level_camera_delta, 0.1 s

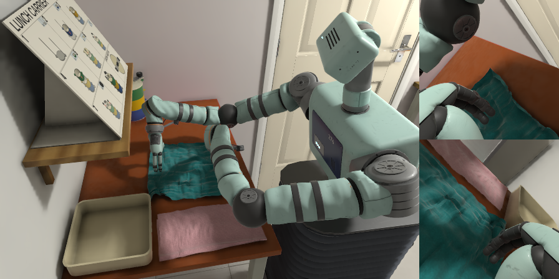R -175 712 815, 0 100 -1, 3 -1 -100, 44, tips 12 11 104, 18 68 105, 4 67 105. L 29 711 839, 0 100 1, 13 1 -99, 44, tips 12 -11 104, 18 -68 105, 4 -67 105. Base. Camera 753, 1 59 80, 100 -1 0

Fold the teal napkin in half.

R500507499500500500501t500500500i500500500m500501499 L500508500500500500501t500500500i500499500m500500500 B500500500
